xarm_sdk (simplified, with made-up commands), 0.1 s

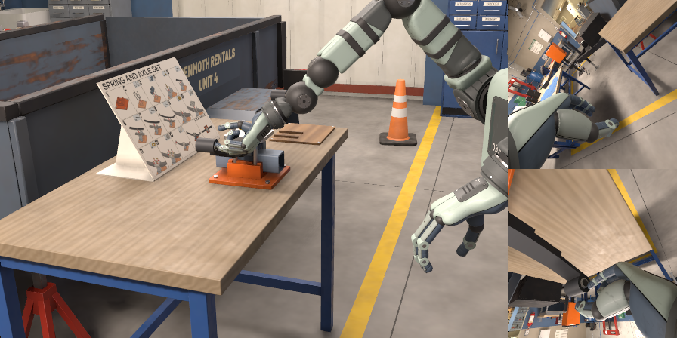R 663 -277 990, 89 -46 0, 26 51 -82, 16, tips 13 19 105, 12 59 105, 5 36 62, -8 34 55. L 433 380 998, 0 -1 -100, -97 25 0, 40, tips 37 -22 103, 17 -75 105, 6 -75 107, -11 -74 102. Base. Camera 794 1048 1388, -14 -93 -34, -99 16 -3
right.set_servo_cartesian([662.7, -276.8, 989.7, -90.1, 34.7, -117.4])
right.set_gripper_position(168)
right.move_thumb(12.7, 19.1, 104.7)
right.move_index(12.5, 58.9, 105.4)
right.move_middle(5.1, 36.2, 62.4)
right.move_ring(-8.3, 33.7, 55.3)
left.set_servo_cartesian([432.9, 380.4, 998.3, -179.9, -0.3, -104.5])
left.set_gripper_position(422)
left.move_thumb(36.6, -22.0, 103.0)
left.move_index(16.6, -74.8, 105.2)
left.move_middle(5.7, -74.5, 106.8)
left.move_ring(-11.3, -74.1, 102.5)
base.move(0.0, 0.0, 0.0)

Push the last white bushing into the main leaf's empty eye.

right.set_servo_cartesian([662.8, -276.8, 989.1, -90.1, 34.7, -117.4])
right.move_thumb(12.7, 19.2, 104.7)
right.move_index(12.3, 58.8, 105.4)
right.move_middle(4.7, 36.5, 62.1)
right.move_ring(-8.4, 33.7, 54.6)
left.set_servo_cartesian([433.0, 380.4, 998.2, -179.9, -0.2, -104.5])
left.set_gripper_position(421)
left.move_thumb(36.7, -21.9, 102.9)
left.move_index(16.2, -74.0, 105.1)
left.move_middle(6.0, -73.6, 106.6)
left.move_ring(-11.2, -74.7, 102.5)
